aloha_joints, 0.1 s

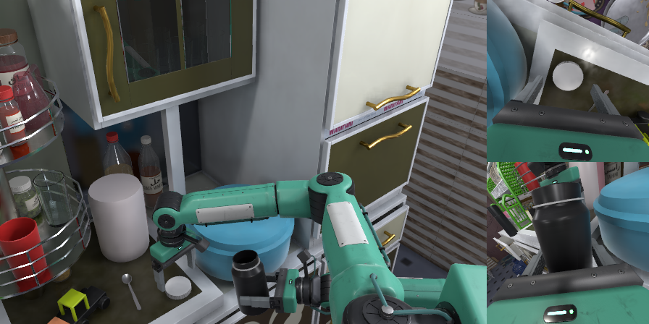R joints 54 -18 -94 66 -151 3 -144, 418 452 61, 7 98 -16, 98 -10 -15, 79. L joints 84 2 100 91 96 81 141, 450 642 56, -1 0 -100, -83 56 1, 92. Torso joints 727. Camera -328 385 898, 84 9 -53, 11 -99 0
[1.463, 0.039, 1.740, 1.589, 1.669, 1.416, 2.468, 0.84, 0.949, -0.309, -1.644, 1.154, -2.629, 0.054, -2.511, 0.72, 0.727]

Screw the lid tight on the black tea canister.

[1.447, 0.042, 1.756, 1.578, 1.685, 1.402, 2.472, 0.84, 0.950, -0.309, -1.644, 1.154, -2.630, 0.054, -2.511, 0.63, 0.727]
